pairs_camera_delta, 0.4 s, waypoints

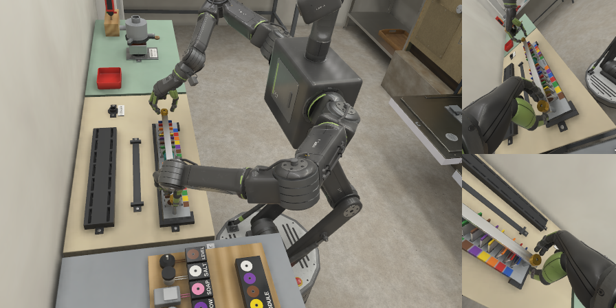R -246 -167 1405, -9 73 68, -96 11 -25, 35, tips 15 22 124, 24 72 126, 7 72 126, -10 41 66, -21 39 59. L -165 123 1099, -9 74 67, 26 66 -70, 35, tips 15 -22 124, 24 -72 125, 7 -72 125, -10 -40 66, -22 -39 60. Base. Camera 947, 9 -73 -67

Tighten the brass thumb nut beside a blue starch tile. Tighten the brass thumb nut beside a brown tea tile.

R: position x=-2 y=-1 z=+0 rotation rx=+1.5 ry=-15.8 rz=-13.9 thumb thumb_x=+0 thumb_y=+1 thumb_z=+0 index index_x=+0 index_y=+0 index_z=+0 ring ring_x=+0 ring_y=+0 ring_z=-1 little little_x=+1 little_y=+0 little_z=-1 | L: position x=+1 y=-1 z=+0 rotation rx=+2.3 ry=-15.7 rz=-13.8 grip=+1 thumb thumb_x=+0 thumb_y=+0 thumb_z=+0 index index_x=+0 index_y=+1 index_z=+0 middle middle_x=+0 middle_y=+1 middle_z=+0 ring ring_x=+0 ring_y=+0 ring_z=+0 little little_x=+0 little_y=+0 little_z=+0 | base forward=+0 left=+0 turn_left=+0.0
